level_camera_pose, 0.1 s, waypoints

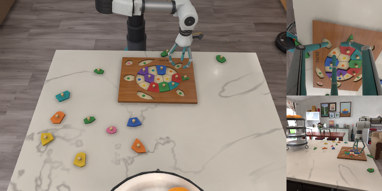R 194 946 923, 0 100 -1, -38 -1 -92, 50, tips 0 -32 200, 27 16 200, -27 16 200. Base. Camera 1013, 0 80 60, 100 0 0
R548736481500600499462499408050t500500500i500500500m500500500 B500500500

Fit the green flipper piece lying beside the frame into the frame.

R537738510499600501464500407049t500501500i499499500 B499500500
